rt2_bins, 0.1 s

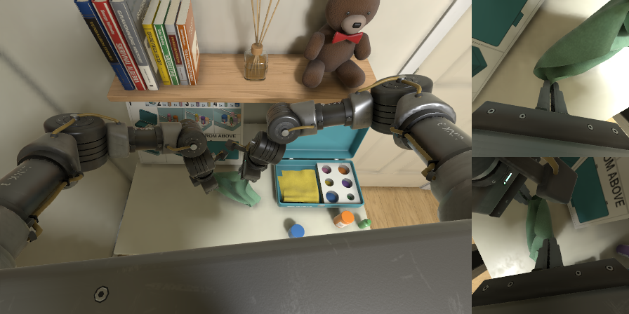R 446 -61 938, 17 28 -95, 97 -24 10, 2. L 438 62 871, 8 -1 -100, -91 -41 -7, 5. Base. Head -6 60. Camera 117 -7 1620, 49 -5 -87, -10 -99 0

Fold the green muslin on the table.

0 131 126 138 120 123 132 255 134 129 145 127 122 131 238 128 128 128 128 128
